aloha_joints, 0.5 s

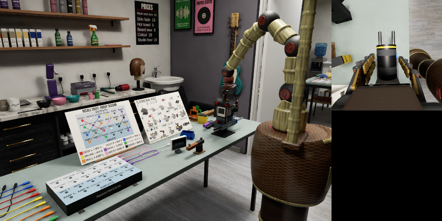R joints 23 2 42 98 -25 37 93, 472 -258 171, -3 -26 -96, -99 11 0, 74. Torso joints 245. Base. Camera -238 1340 629, 61 -74 -27, -77 -63 -1
[0.395, 0.027, 0.727, 1.703, -0.430, 0.649, 1.623, 0.56, 0.245, 0.000, 0.000, 0.000]

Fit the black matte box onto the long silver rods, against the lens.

[0.397, 0.028, 0.726, 1.703, -0.428, 0.649, 1.620, 0.56, 0.245, 0.000, 0.000, -0.001]
